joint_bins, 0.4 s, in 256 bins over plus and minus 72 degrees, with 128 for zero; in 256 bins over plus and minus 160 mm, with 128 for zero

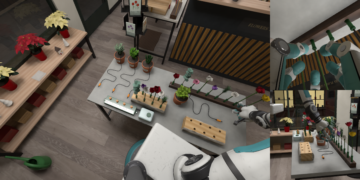R joints 29 47 107 -76 -18 37, 632 -236 185, 56 3 -83, 81 22 55, 43, tips 0 -31 147, 25 -8 147, 17 23 147, -17 23 147, -25 -8 147. Torso joints 886. Base. Camera -4 222 993, 39 27 -88, 56 -83 0

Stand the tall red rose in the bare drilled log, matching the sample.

129 153 95 102 122 160 69 128 128 128 128 128 128 128 128 128 128 128 128 128 128 128 128 128 128 128
